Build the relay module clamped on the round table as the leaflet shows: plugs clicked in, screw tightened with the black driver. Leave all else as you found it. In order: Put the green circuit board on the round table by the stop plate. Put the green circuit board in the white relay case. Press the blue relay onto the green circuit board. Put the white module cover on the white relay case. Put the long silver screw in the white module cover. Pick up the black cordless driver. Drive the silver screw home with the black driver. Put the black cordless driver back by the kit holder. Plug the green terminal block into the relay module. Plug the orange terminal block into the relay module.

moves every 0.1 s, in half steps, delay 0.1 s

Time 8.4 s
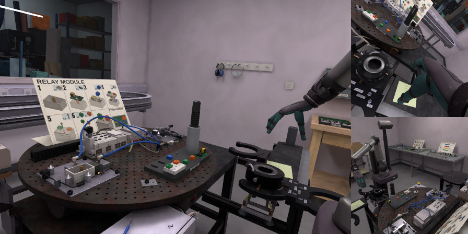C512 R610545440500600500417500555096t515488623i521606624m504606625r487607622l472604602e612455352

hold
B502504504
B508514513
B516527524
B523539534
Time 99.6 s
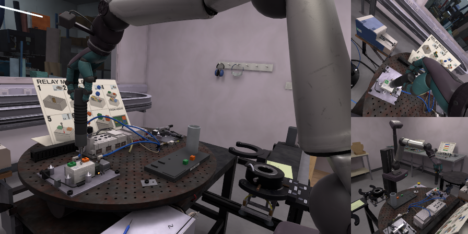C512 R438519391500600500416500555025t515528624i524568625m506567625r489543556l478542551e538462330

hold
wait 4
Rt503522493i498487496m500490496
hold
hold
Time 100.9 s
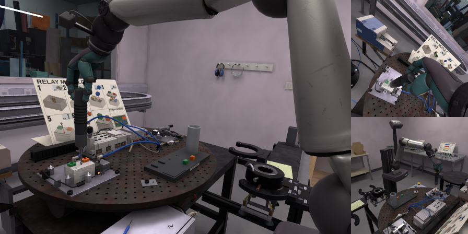C512 R439519390500600500416500555025t516528624i523568625m506567625r489543556l478542551e538462330

R503504501
hold
hold
hold
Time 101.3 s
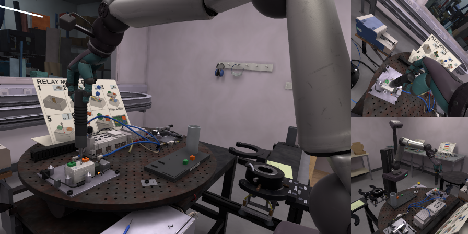C512 R439520391500600500416500555025t516528624i523568625m506567625r489543556l478542551e538462330

hold
R502498499
R502500499
hold
R503502501
R503504501t501524492i499486496
hold
R504506499
hold
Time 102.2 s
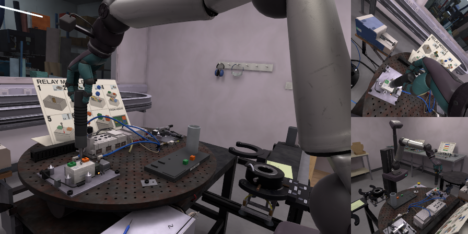C512 R438520391500600500416500555025t515528624i524568625m506567625r489543556l478542551e538462330

R504508499
hold
R503508501t506523493m500487496
hold
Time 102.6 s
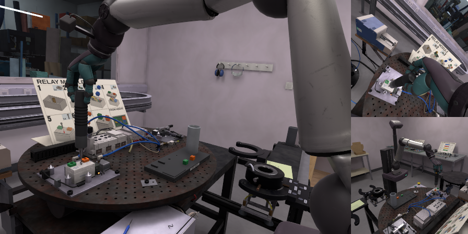C512 R438520390499600500416500555024t510528623i524567625m506569625r489543556l478542551e538462330

R503508501t509523493
R504508499
R504510499
Rt510522493i497489497m499488496
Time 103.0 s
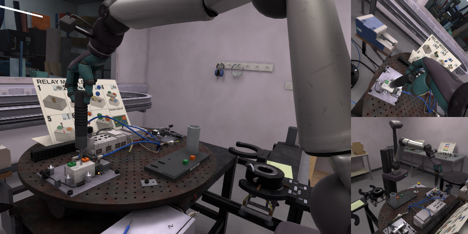C512 R438521391499600500416500555025t511528624i524566625m506568625r489543556l478542551e538462330

hold
hold
R504510500
hold
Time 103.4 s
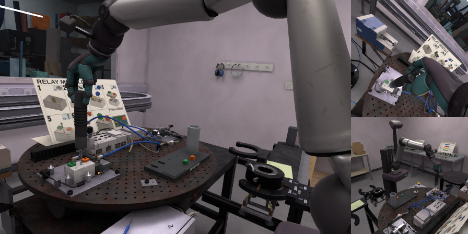C512 R438521391499600500416500555025t514527624i523567625m506567625r489543556l478542551e538462330

R504510500
hold
hold
R504510499
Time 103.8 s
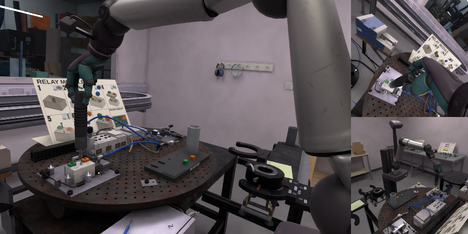C512 R438521391499600500416500555025t515527624i523568625m506567625r489543556l478542551e538462330

hold
hold
Rt505524492i499487496m500490497
hold
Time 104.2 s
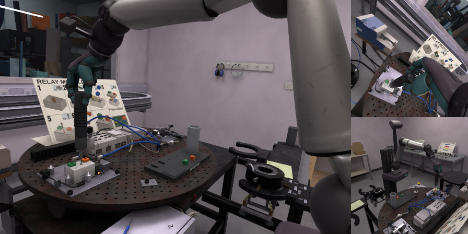C512 R438521390500600500416500555025t516527624i523568625m506567625r489543556l478542551e538462330

hold
hold
hold
Rt508522493m500489496
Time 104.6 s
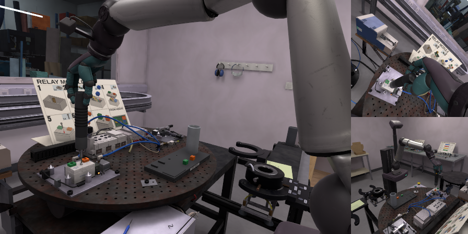C512 R438521390500600500416500554024t512528624i524566624m506568625r489543556l478542551e538462330

hold
R504506500t514521493i497491497m500488495
Ri497493498m500487495
Rt510521493i498491497m500489496
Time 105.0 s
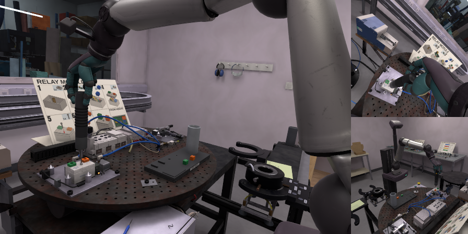C512 R438521390499600500416500554024t516528624i524566624m506568625r489543556l478542551e538462330

Rt503524492i498487496m500489496
Rt499525491i498485495m500489496
Rt498526491
R503500501t498526491
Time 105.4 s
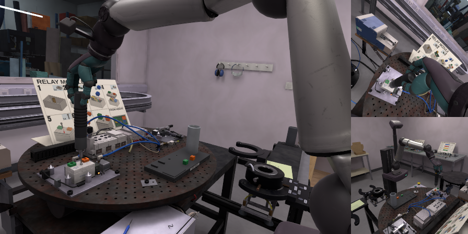C512 R438522391500600500416500555023t521528624i523567624m505566624r490543556l478542551e538462330

R503492501t498526491
R503484501t498526491
R504474499
R504458499t499524491i498487496
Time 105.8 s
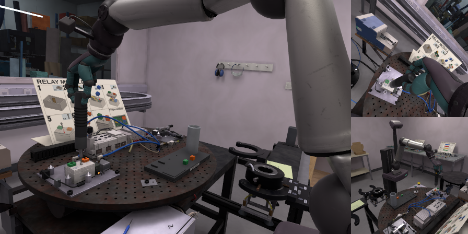C512 R438521391500600500416500555024t518528624i523567624m505567625r489543556l478542551e538462330

R504442499
R504422500t499523492m501489496
R506406504i498488497
R521400516500502500500
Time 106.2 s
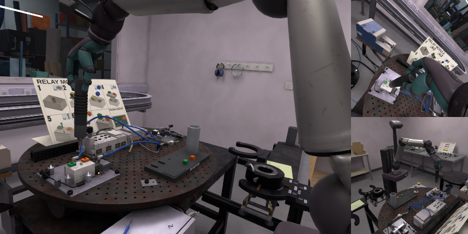C512 R439510391500600500416500555024t517528624i523567624m506567625r489543556l478542551e538462330

R541408529t500522493
R568434549500504500500
R589462565500504500500t500521494i498489497m500489496
R601486575500504500500t500520494i498490497m500490496
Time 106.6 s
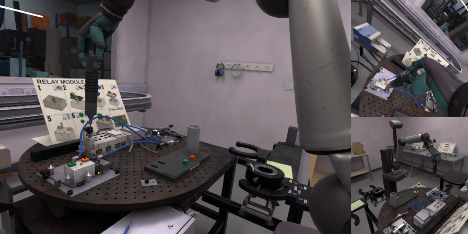C512 R446496396500600500417500556024t516528624i523566625m506568626r489543556l478542551e540461332

R604496578500504500500
R604498578500506500500t501519494i499491498
R604498578500506500500
R606498577500506500500
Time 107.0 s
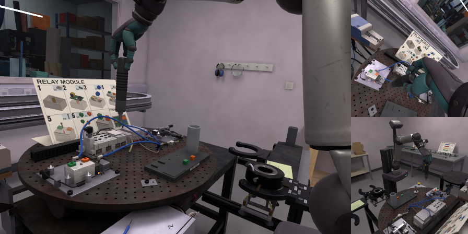C512 R464496410500600500419500559024t515528624i524566625m506568626r489543556l478542551e548459333

R606498577500506500500
R606500577500506500500m500490496
R604498578t502518494
R604498578500504500500i498492497
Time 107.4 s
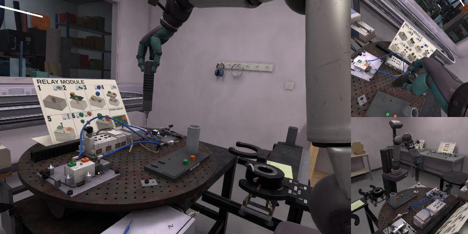C512 R482496424500600500421500561024t515528624i524566625m506568626r489543556l478542551e552458335

R604498578500506500500e506506528
R606500576500506500500e506508532
R606500576500506500500t502522493i498490497m500489495
R606498576t502524492i498489497m500488495
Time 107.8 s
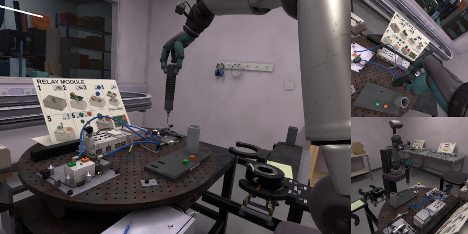C512 R500496438500600500423500564024t515528624i524566624m506568625r489543556l478542551e554459340

R604498576500506500500
R598498572
R589498565502506499500
R570498548
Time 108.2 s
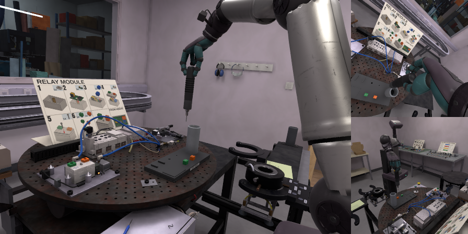C512 R517497451500600499425500566024t515528624i524566625m506568625r489543556l478542551e556462349

R548498531
R527496515
hold
hold
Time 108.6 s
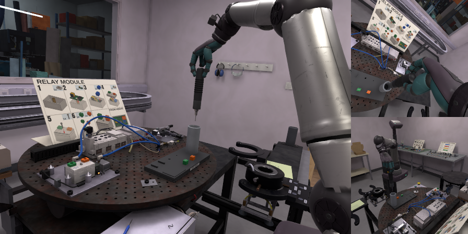C512 R525497457500600500426500567024t515528624i524566625m506568625r489543556l478542551e558465355

hold
Rt502523493
hold
R500496494
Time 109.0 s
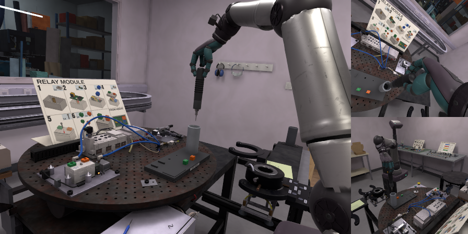C512 R525497457500600500426500567024t515528624i524566625m506568625r489543556l478542551e558465356

hold
Rt502521493i498490497
R502496495m500489495
Rm500489496
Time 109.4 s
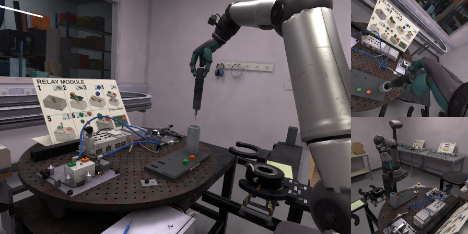C512 R525497457500600500426500567024t515528624i524566625m506568625r489543556l478542551e558465355

hold
hold
hold
hold
hold
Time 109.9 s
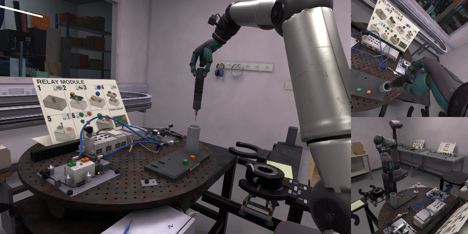C512 R525497457500600500426500567024t515528624i524566625m506568625r489543556l478542551e558464355

R500508496501500502500
R500522496
R500544494503500501500
R500564494
R500582494
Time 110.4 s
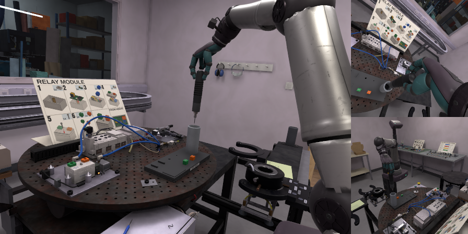C512 R525500456499600501426499567024t515528624i524566625m506568625r489543556l478542551e558464354

R500592496502500499500
R501594497
R501588497
R501570497
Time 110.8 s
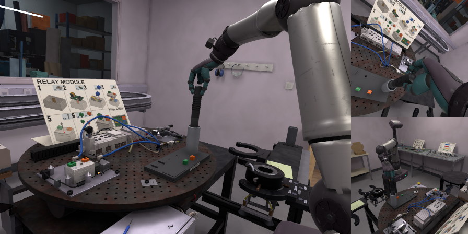C512 R525516456500600501426499567024t515528624i524566625m506568625r489543556l478542551e559463352

R503550497
R503532497
R503520497
hold
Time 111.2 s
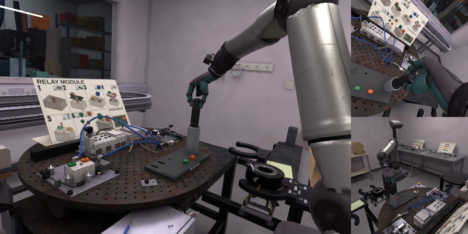C512 R525527456500600502426499567024t515528624i524566625m506568625r489543556l478542551e558463353

R501502497
hold
R501496497
hold
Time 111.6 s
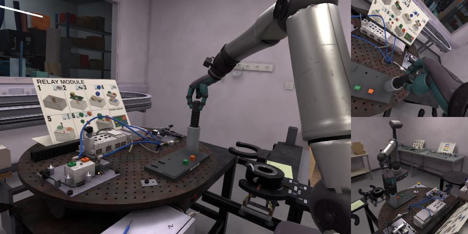C512 R525529456500600502426499567024t515528624i524566625m506568625r489543556l478542551e558463353

R501498497t502516495i499493498m500491496
Rt501505499i499498500m500497499
Rt500499500i500501500m500501500
Rt500497500i500503500m500503500
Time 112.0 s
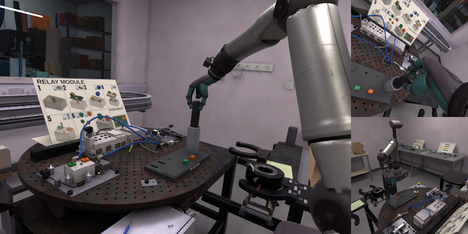C512 R525529456500600502426499567025t515527624i524566625m506568625r489543556l478542551e558463353

Rt500496500i500505500m500505500
Rt500488500i500512500m500511500r500498504l501498503
Rt500490500i500509500m500508500r500499503l500499503
Rt500494500i500505500r500498507l500499504
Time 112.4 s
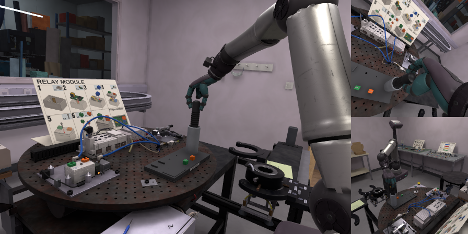C512 R525529456500600502426499567038t515521624i524573625m506574625r490542557l478541552e558463353

Rm501500500r500500504
Rr500500504l501498504
Rr500500502
Rr500500502l501499503
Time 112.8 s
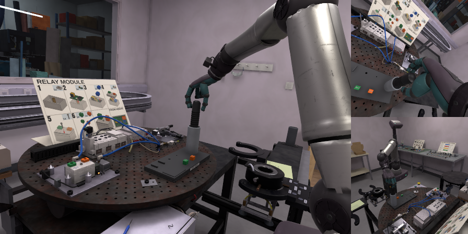C512 R525529456500600502426499567048t515515624i524578625m506579625r490541563l478540556e558463353

Rr500500502
hold
Rr500499501
hold
R501496497
R501486497
R501472497
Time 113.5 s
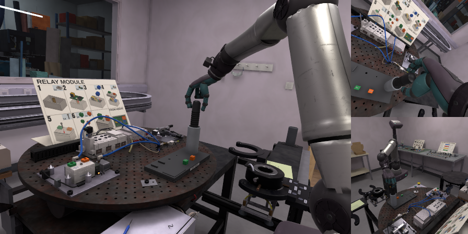C512 R525529456500600502426499567048t515515624i524578625m507578625r490540566l479539559e558463353

R501454497
R501440497
R501440497
R501454497
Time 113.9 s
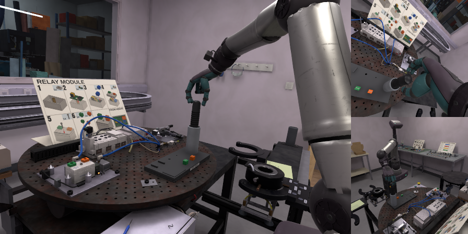C512 R525522456500600502426499567048t515515624i524578625m507578625r490540566l479539559e559463352

R501474497
R502488499
hold
hold
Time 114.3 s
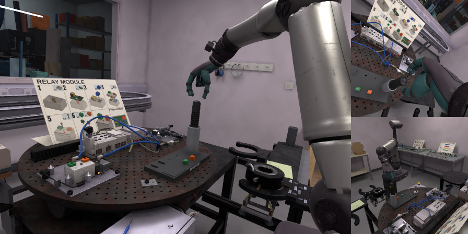C512 R525516456500600502426499567048t515515624i524578625m507578625r490540566l479539559e559463352

hold
hold
hold
hold
R502498499
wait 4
Rt500497500i499504501m499495498
Rt500489501i497513502m498479487
Rt500480500i495518501m499468468
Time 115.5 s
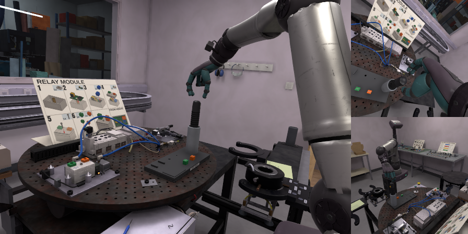C512 R525516456500600502426499567049t515515624i524579625m506577625r490540566l479539559e559463352

Rt500477499i494521498m500474459
Rt500483498i494514497m501487468
Rm501499484
Rm501500492
